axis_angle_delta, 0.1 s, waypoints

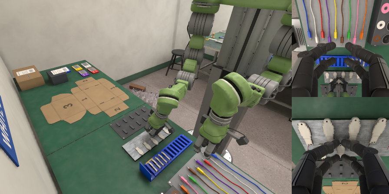R 504 -92 34, 1 -27 -96, 100 3 0, 1, tips 19 -8 147, 18 9 147, -18 8 147, -18 -9 147. L 505 172 164, 1 0 -100, 100 0 1, 17, tips 19 17 146, 18 -17 147, -18 -17 147, -18 17 147. Base. Camera 897 277 636, -55 -60 -59, -75 66 2

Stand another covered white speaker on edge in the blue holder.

right position: 0.1 -1.1 -0.2; rotation: -0.58 0.06 0.81 0.9; gripper: 0.0; thumb: 0.0 1.1 -0.4; index: 0.0 -1.4 -0.6; middle: 0.0 -1.5 -0.6; ring: 0.0 1.6 -0.6
left position: 0.0 0.0 0.0; gripper: 1.7; thumb: 0.0 0.0 0.0; index: 0.0 0.0 0.0; middle: 0.0 0.0 0.0; ring: 0.0 0.0 0.0
base: 0.0 0.0 0.0
